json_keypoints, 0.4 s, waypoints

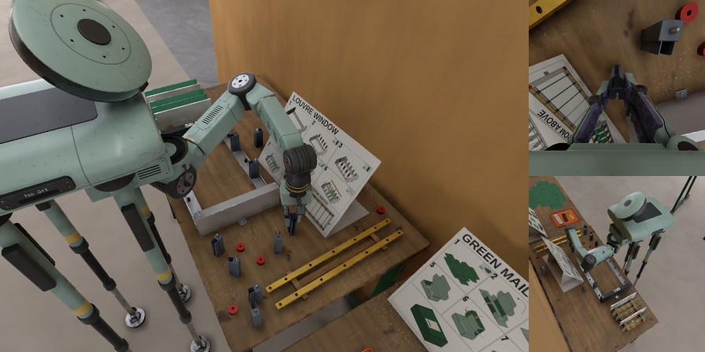R 518 -224 70, 0 0 -100, -93 37 0, 21. Base. Camera 167 -706 871, 32 61 -72, 89 -46 0
{"arm": {"points": [518.6, -224.4, 189.6, 537.3, -231.6, 69.5, 499.1, -216.3, 69.7]}, "base": [0.0, 0.0, 0.000]}

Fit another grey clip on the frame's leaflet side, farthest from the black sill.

{"arm": {"points": [519.4, -154.6, 288.5, 526.2, -162.5, 168.6, 512.7, -147.5, 168.5]}, "base": [-0.1, 0.1, 0.000]}
